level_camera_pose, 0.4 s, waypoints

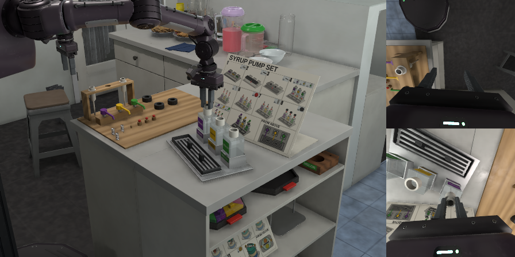R 41 635 1531, 0 100 0, -81 0 59, 20. L -537 600 1858, 0 100 0, -59 0 80, 68. Base. Camera 783, -1 43 90, 100 1 0
R510659633500600500419500559020 L366650715500600500441500580068 B500500500

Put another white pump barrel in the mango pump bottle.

R510659633500600500419500559040 L366650715500600500441500580044
